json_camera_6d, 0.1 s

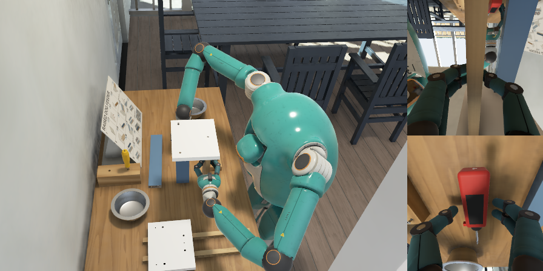R -103 33 1783, -5 60 80, -100 4 -9, 62, tips 0 -40 145, 12 39 146, -12 39 146. L 13 105 1426, -8 -67 74, -99 0 -10, 11, tips 0 14 145, 12 -14 146, -12 -14 146. Base. Camera 1283, 4 -73 -68
{"right": {"position": [-0.103, 0.033, 1.783], "rotation": [0.082, 0.800, -0.594, -0.996, 0.038, -0.086], "gripper": 0.062, "thumb": [0.000, -0.040, 0.145], "index": [0.012, 0.039, 0.146], "middle": [-0.012, 0.039, 0.146]}, "left": {"position": [0.013, 0.105, 1.426], "rotation": [-0.066, 0.744, 0.665, -0.995, 0.002, -0.102], "gripper": 0.011, "thumb": [0.000, 0.014, 0.145], "index": [0.012, -0.014, 0.146], "middle": [-0.012, -0.014, 0.146]}, "base": [0.000, 0.000, 0.000]}

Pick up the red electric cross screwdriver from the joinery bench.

{"right": {"position": [-0.104, 0.038, 1.789], "rotation": [0.081, 0.800, -0.595, -0.995, 0.035, -0.088], "gripper": 0.062, "thumb": [0.000, -0.040, 0.145], "index": [0.012, 0.039, 0.146], "middle": [-0.012, 0.039, 0.146]}, "left": {"position": [0.013, 0.105, 1.426], "rotation": [-0.069, 0.745, 0.663, -0.995, 0.001, -0.104], "gripper": 0.000, "thumb": [0.000, -0.021, 0.123], "index": [0.012, 0.016, 0.129], "middle": [-0.012, 0.014, 0.132]}, "base": [0.000, 0.000, 0.000]}
